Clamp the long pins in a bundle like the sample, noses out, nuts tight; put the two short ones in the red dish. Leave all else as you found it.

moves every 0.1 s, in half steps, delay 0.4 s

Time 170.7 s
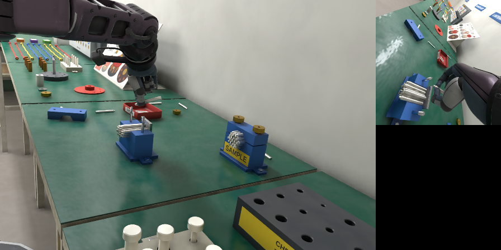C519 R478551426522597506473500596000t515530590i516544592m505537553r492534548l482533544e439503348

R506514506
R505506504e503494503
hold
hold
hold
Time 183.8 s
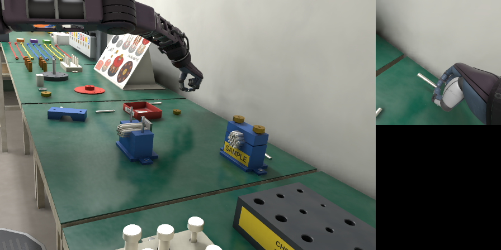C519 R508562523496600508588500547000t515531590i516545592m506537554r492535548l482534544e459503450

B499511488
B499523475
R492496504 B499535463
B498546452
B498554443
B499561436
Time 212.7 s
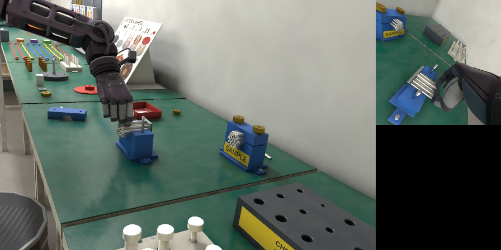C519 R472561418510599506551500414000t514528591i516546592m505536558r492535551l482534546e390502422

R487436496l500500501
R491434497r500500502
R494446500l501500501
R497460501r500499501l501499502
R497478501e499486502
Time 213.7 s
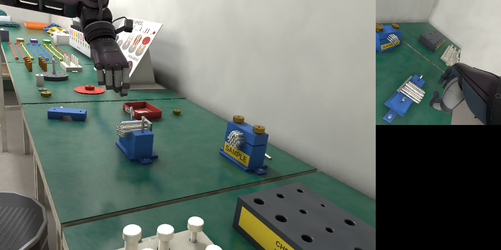C519 R469544417510599506551500414009t514524591i514555592m505536562r492534555l482533550e385496420

B501489507
B503478515
B505468522
B506458528
B507451533
B508447537
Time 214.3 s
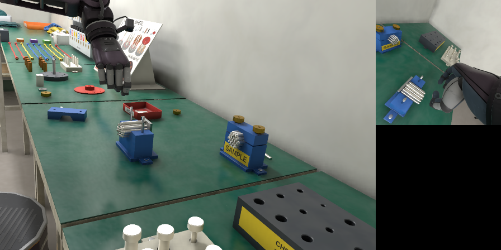C519 R470543417510599506552500415009t514524591i514555592m505536562r492534555l482533550e387495419

R499498502 B508445538
B508446537
B508450535
B507455531
B505463526
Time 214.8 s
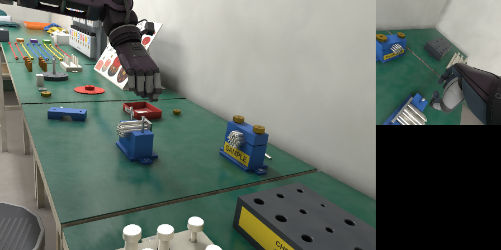C519 R486544411509599507561500421009t514524591i514555592m505536562r492534555l482533550e403495404

B504471520
B503482512
B501492505
B501493505
B504484511
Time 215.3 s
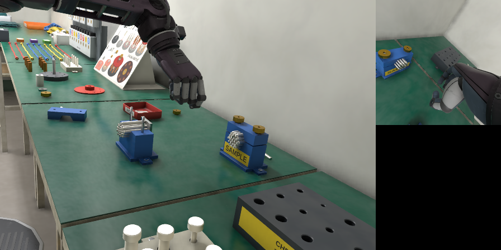C519 R506544408508599508570500429009t514524591i514555592m505536562r492534555l482533550e423495391

B508472520
R505508491502502501500 B510462526
B512454531
B514448535
B515446537
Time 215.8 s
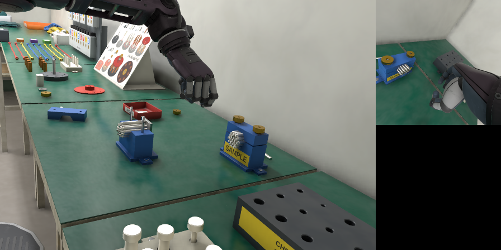C519 R511542409508599508573499432009t514524591i514555592m505536562r492534555l482533550e430495387

B515446538
B515448536
B514452533
B511460528
B508469522
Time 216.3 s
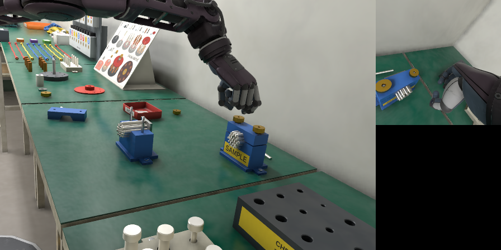C519 R533544408507599510580500440009t514524591i514555592m505536562r492534555l482533550e454495378

B505480514
B503490507
hold
hold
hold
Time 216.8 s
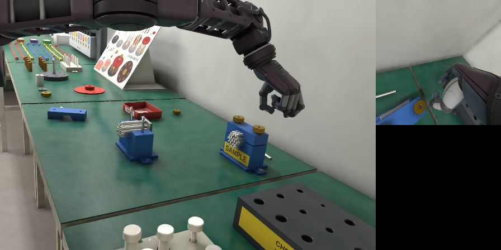C519 R553544411506599511587501450009t514524591i514555592m505536562r492534555l482533550e479495373

hold
hold
hold
hold
R497506514
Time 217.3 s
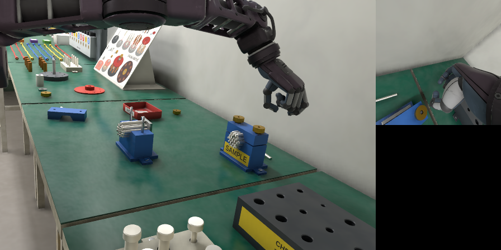C519 R555543413506599511587500451009t514524591i514555592m505536562r492534555l482533550e481495373

R500516532
R504530558
R505542580497498501500
R504548590488482504500
R505546584478464509500
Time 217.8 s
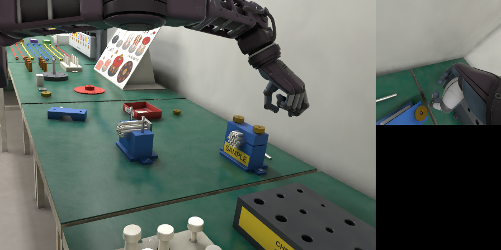C519 R555544413506599511587500451009t514524591i514555592m505536562r492534555l482533550e481495373

R505538567466448512500
R502530549459440509500e505508561
R499526535462444506500
R497524527470454502500
R499524516481472500500
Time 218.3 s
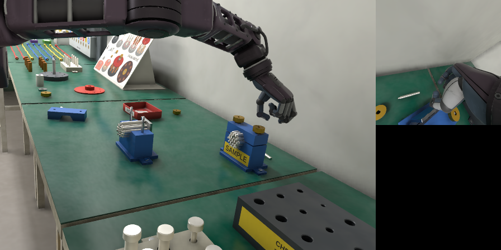C519 R556554431501600503592500461009t514524591i514555592m505536562r492534555l482533550e486499390

R499520508492488499500
R497514503
R497506501500500500500
R497502501
hold
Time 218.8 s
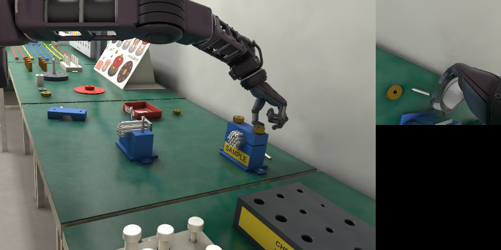C519 R557561439501597475600500502009t514524591i514555592m505536562r492534555l482533550e487501401

hold
hold
R496518501
R496538501
R498554499e501536503
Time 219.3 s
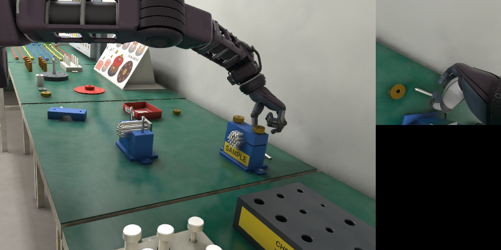C519 R557564439501597474600500503009t514524591i514555592m505536562r492534555l482533550e488503402

R498554499e503542503
R498548499e501534504
R498534499
R497516501
hold
